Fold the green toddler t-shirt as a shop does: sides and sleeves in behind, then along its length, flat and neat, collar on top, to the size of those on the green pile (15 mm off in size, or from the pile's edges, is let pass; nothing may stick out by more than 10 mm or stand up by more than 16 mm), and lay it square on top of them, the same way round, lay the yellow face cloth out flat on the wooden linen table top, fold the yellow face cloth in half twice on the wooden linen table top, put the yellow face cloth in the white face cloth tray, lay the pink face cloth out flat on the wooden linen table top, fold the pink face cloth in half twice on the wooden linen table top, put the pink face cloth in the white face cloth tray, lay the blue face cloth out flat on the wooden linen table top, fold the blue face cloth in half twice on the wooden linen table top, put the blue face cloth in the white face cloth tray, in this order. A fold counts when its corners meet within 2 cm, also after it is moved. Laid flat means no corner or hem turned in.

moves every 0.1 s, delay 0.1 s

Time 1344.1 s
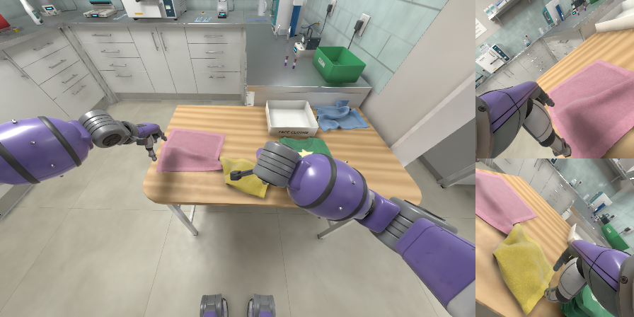C551 R516607320514599500503500600024t515520624i515574625m506544574r490540566e577580272 L420609352501600507486507401057t515503625i515407627m506456574r490460566e379544263 E500552

L500500500t500500499i500492498
Lt500500499i500496498
Lt500501499i500499499
Lt500501500i500500499
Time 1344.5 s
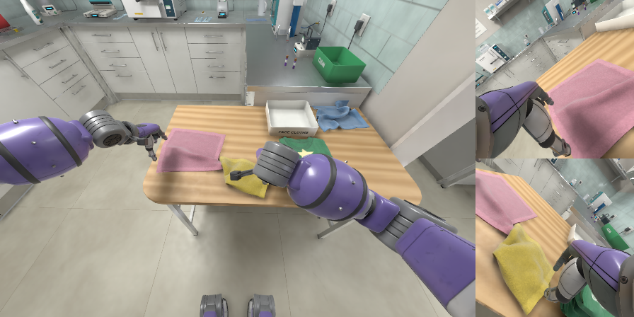C551 R516607320514599500503500600024t515520624i515574625m506544574r490540566e577580272 L420609352500600506487506401058t515503624i515404627m506456574r490460566e379544263 E500552

R497499505 L501499499500501500500t500499500
R493497511500501501500 L502499497501502500500
R488495518501501502500 L502498495501503499500t500498500i500493498e497495497
R486495521501501502500 L503498494501503499500t500494501i500498500m500500499r500500499
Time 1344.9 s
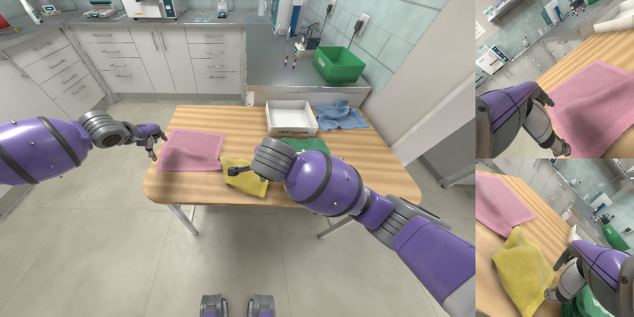C551 R514606323513599500504500600024t515520624i515574625m506544574r490540566e575580273 L421609352500600507485507401056t515502624i515407627m506456574r490460566e379544262 E500552

R484495524501501502500 L504496494502504499500t500499500i500495498m499500500r500501500
R482497526501501503500 L504497493502504499500t500499500i500498499m499500500r500500501
R480497528502501503500 L504496492502505499500i500500499m500500501r500500501
R479498530502501503500e479493515 L505496491502505499500t500498500i500503500
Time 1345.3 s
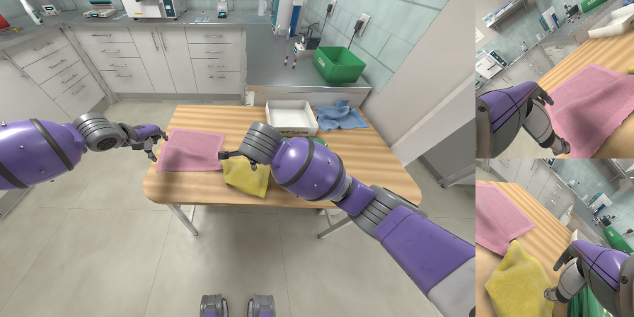C551 R507604333510600501505499600024t515520624i515574625m506544574r490540566e568579278 L422608349502600510480510403055t515500624i515403626m506456574r490460566e377542260 E500552

R478498530502501503500 L505496491503505499500i500503500
R477500531501501503500 L506496491503506499500t500497500i500503500
R475501532501501503500 L506496491503506499500i500503500
R472502534501501503500 L505496491503506499500t500497500i500503500
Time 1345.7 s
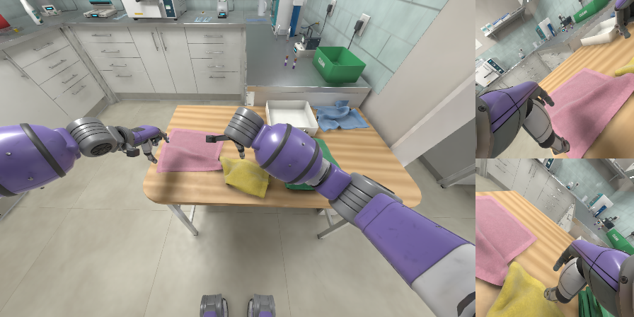C551 R497604346506600502507498600024t515520624i515574625m506544574r490540566e559577284 L425606345504599513472514405051t515497624i515407626m506456575r490460566e375541257 E500552

R471505534 L505496491502505499500i500503500
R470508535500500502500 L505495490502505499500t500499500i500499500
R472510533500500502500 L506496491502506499500t500495500i500503500m500500499r500500499
R474512530500501503500 L505496492503506499500t500497500i500502500
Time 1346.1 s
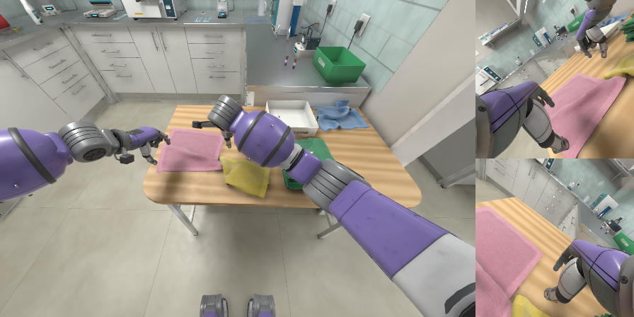C551 R486606360503600501508499600024t515520624i515574625m506544574r490540566e544572290 L427604342506598517465518408048t515495624i515409626m506456575r490460566e374540253 E500552

R477513525e472483508 L505496492503505499500
R480514520501500502500e477482508 L504496492502504499500t500499500i500503500
R485516514e482485506 L505497492502504499500
R490519509500500501500e486490503 L504497493502504499500t500498500i500503500
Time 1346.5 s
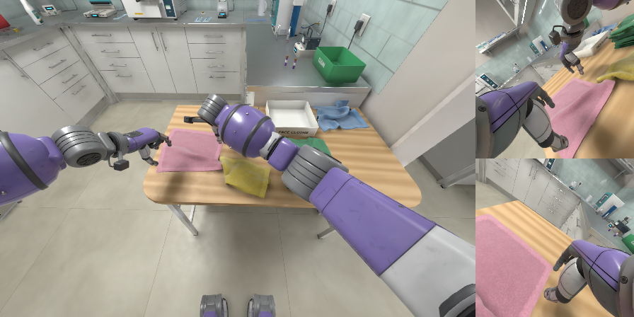C551 R476612370501600501508499600024t515520624i515574625m506544574r490540566e532565293 L429602339509598520459521411043t515492624i515413626m506456574r490460566e373539251 E500552

R493520505e488492502 L504498494501504499500i499500500
R495520503e490494500 L503498496501503499500t500501500i500499500
R497515502e493496500 L502498497501502499500t500499500i500500499
Lt500495500i500505500m500500499r500500499
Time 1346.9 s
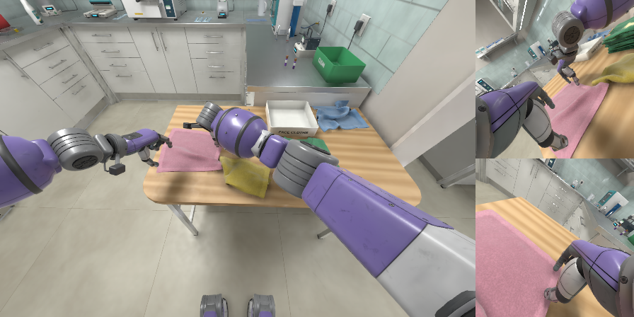C551 R474621372500600501508499600024t515520624i515574625m506544574r490540566e525561294 L431601336511597521455524414041t515491624i515414626m506456574r490460566e372538248 E500552

Lt500501500i500499500r500500499
Lt500501500i500501500m500500501r500500501
R500500500 Li500499500m500500501
R500501500
R500502500
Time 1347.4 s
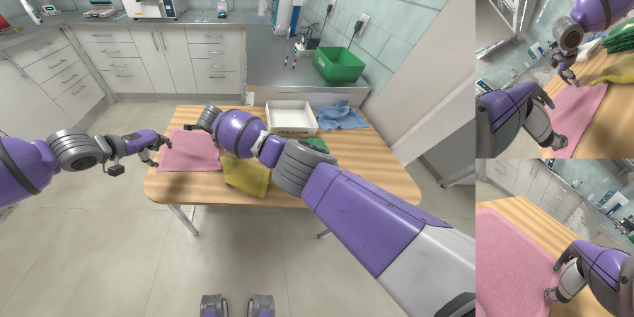C551 R473621372500600501508499600024t515520624i515574625m506544574r490540566e525561294 L431601336512597521455524414040t515491625i515416626m506456574r490460566e372538248 E500552

R500502500
R500502500
R500503500
R500503500
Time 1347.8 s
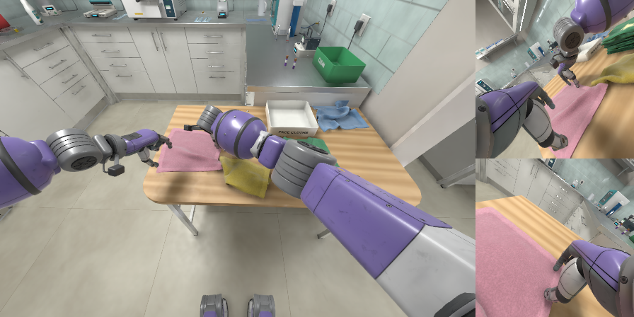C551 R473621372500600501508499600024t515519624i515574625m506544574r490540566e525561294 L431601336512597521455524414040t515491624i515415626m506456574r490460566e372538248 E500552

hold
hold
R501503503500499501500t501500500
R502502506501498501500
R503502509501497501500
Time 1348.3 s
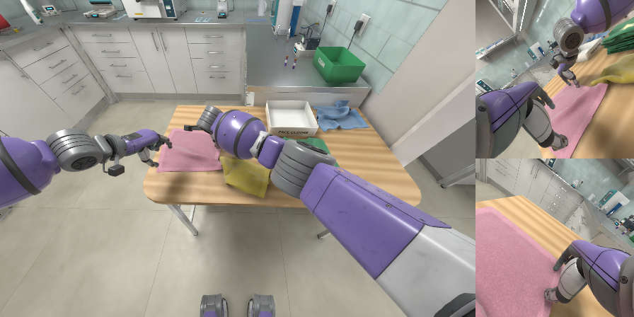C551 R473622372500600501508499600025t514519624i515574625m506544574r490540566e525561294 L431601336512597521455524414040t515491624i515415626m506456574r490460566e372538248 E500552

R504502510501496501500
R504502510501496502500
R505502511501496502500
R505502511501496501500t500502500
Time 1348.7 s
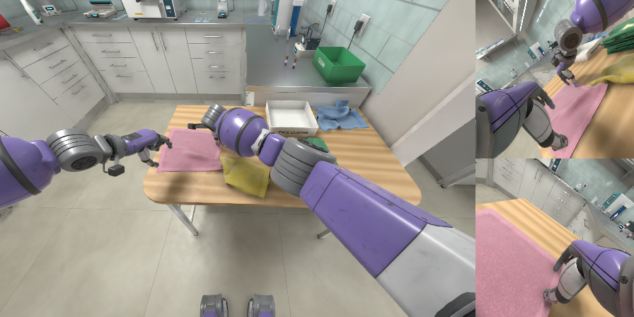C551 R474622376497600502502498600026t516518625i515574625m506544574r490540566e524560295 L431601336512597521455524414040t515491624i515415626m506456574r490460566e372538248 E500552

R505502510502496501500i499501501
R505502510502496501500t500503500
R505502511501495502500
R504502511501495502500
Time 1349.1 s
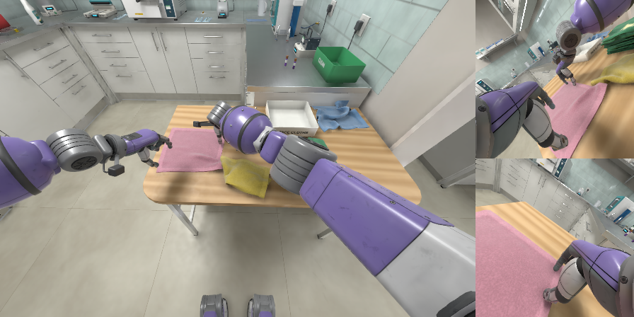C551 R476621380495600503496497600025t516519625i515575626m506544574r490540566e524558295 L431601336512597521455524414040t515491624i515415626m506456574r490460566e372538249 E500552

R504502510501496502500t499502499i500500499
R504502510502496501500
R505502511502496501500t498502499
R503502508t498502500
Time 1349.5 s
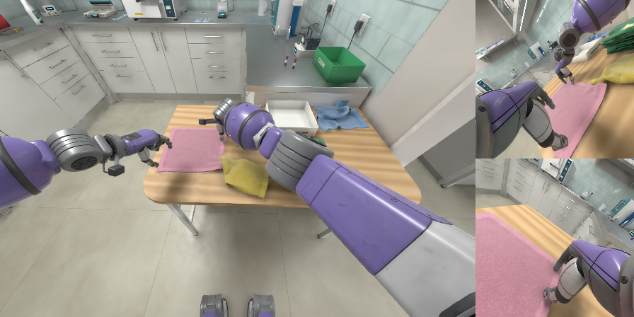C551 R477621384493600504491496599024t516520624i515574625m506544574r490540566e521557296 L431601336512597521455524414040t515491624i515415626m506456574r490460566e372538248 E500552

hold
hold
hold
R501492499
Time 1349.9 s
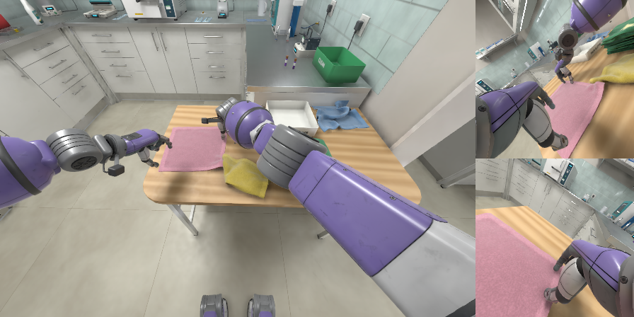C551 R477621385492600504488495599024t515520624i515575625m506544574r490540566e517554295 L431601336512597521455524414040t515491624i515415626m506456574r490460566e372538249 E500552

R501485497e533508507
R502482493t499500500e536503508
R503482489499500500500t500498500e531498507
R507482484499501499500e534500506
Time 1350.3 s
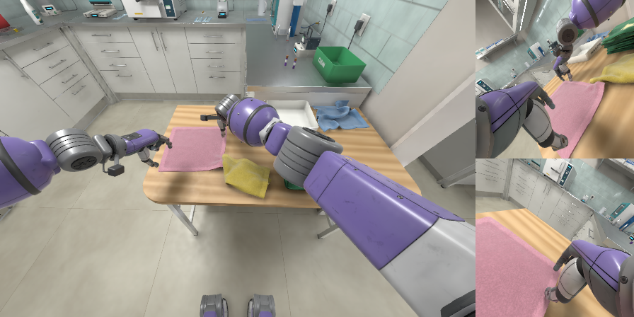C551 R478617384493600505489494599023t514521624i515575625m506544574r490540566e527556297 L431601336512597521455524414040t515491624i515415626m506456574r490460566e371538248 E500552

R512484480498502498500t501498500i500501500e536502503
R518486475498503497500e539502501
R524486470498503497500t500498500
R528488467498502498500t500499500
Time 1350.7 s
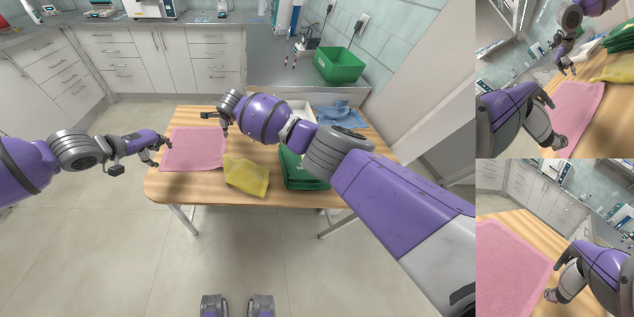C551 R484609374496600503492496600026t515519624i515575625m506544574r490540566e547557298 L431601336512597521455524414040t515491624i515415626m506456574r490460566e372538248 E500552

R531489467498502498500t500499500i500501500
R531489467498503497500
R529491468498504496500
R527492469498504496500
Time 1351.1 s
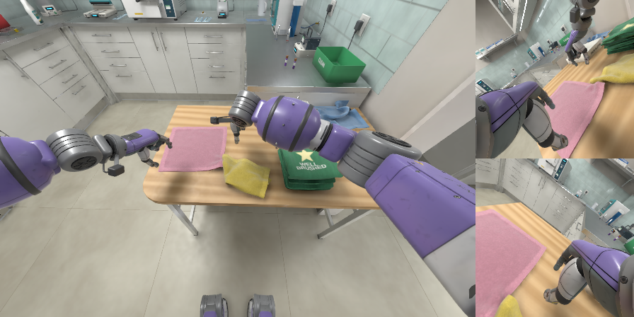C551 R494605363499600502495498600027t515518624i515576625m506544574r490540566e560558296 L431601336512597521455524414040t515491624i515415626m506456574r490460566e372538248 E500552

R526493472499505497500e526497492
R525493473499505497500
R524494475499504496500
R522496477499504496500
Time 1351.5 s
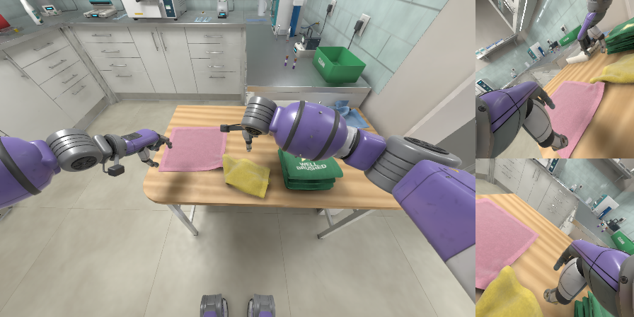C551 R505602350503600501502499600027t515518624i515576625m506544574r490540566e572557292 L431601336512597521455524414040t515491624i515415626m506456574r490460566e372538248 E500552

R520497480499504497500
R517498483499503498500
R514499486499502498500
R508499492
